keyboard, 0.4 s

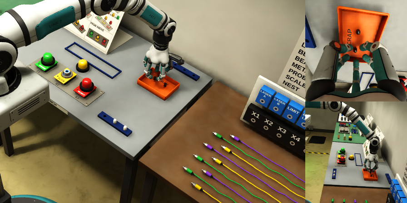R 166 1162 1277, 0 100 0, -99 0 -11, 38, tips 0 -27 147, 26 -8 147, 15 21 146, -16 22 147, -26 -9 146. Base. Camera 1214, 10 72 69, 99 -13 0

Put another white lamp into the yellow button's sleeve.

> a39 r18 s64
